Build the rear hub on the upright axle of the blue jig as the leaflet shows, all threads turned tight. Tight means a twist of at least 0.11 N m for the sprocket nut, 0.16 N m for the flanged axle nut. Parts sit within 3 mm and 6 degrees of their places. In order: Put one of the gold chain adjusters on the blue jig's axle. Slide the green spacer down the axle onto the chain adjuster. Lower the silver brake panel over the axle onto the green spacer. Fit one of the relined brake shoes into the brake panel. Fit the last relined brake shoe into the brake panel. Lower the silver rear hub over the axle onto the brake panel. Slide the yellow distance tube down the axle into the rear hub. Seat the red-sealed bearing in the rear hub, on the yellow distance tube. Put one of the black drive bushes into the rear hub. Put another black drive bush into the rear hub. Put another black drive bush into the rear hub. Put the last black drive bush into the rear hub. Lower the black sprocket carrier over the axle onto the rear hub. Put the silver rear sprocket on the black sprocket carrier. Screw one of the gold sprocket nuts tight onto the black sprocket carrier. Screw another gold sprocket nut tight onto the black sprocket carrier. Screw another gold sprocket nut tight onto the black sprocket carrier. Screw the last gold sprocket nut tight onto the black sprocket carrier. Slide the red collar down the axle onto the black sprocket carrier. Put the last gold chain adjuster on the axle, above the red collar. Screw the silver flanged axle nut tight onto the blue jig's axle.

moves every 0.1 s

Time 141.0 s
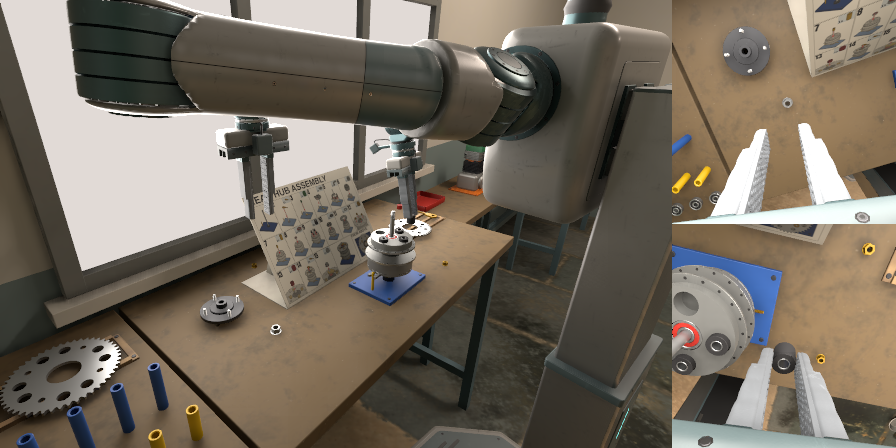C523 R550601501517598487560500580023e603518562 L459573429500600500578500562032e452499345

R439483462
R450492459
R466498465
R480500475e471501480
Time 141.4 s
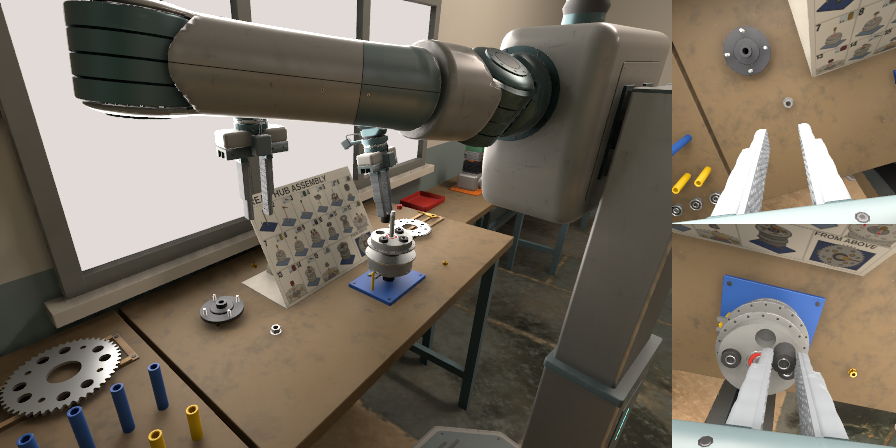C523 R531597489517598487560500580023e584518552 L458574429501600500578500562032e452499345

R491500486500500501500
hold
hold
hold
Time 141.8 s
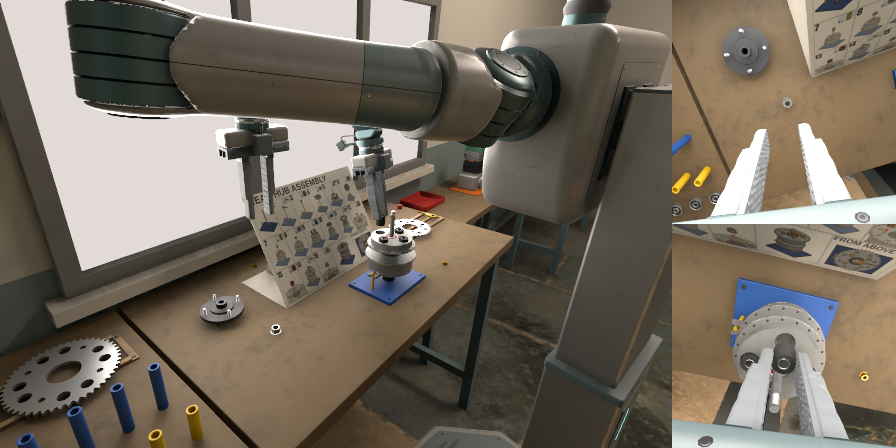C523 R529598486517598487560500580023e580517550 L459573429500600500578500562032e452499345

hold
R501507499
R502514499
R502517500
